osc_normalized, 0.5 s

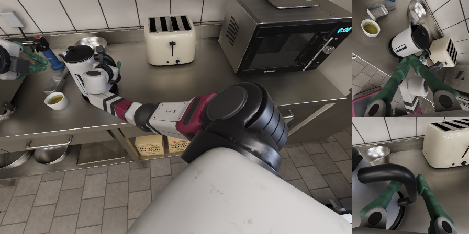R 670 -346 168, 59 -73 -36, -81 -50 -31, 24. L 649 -113 317, 48 -56 -67, 10 -72 68, 0. Camera 97 -57 600, 33 -44 -84, -80 -60 0

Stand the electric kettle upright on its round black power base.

[-0.006, -0.008, -0.113, -0.007, -0.009, 0.000, 1.00, 0.000, 0.001, 0.000, 0.000, 0.000, 0.000, 0.99]
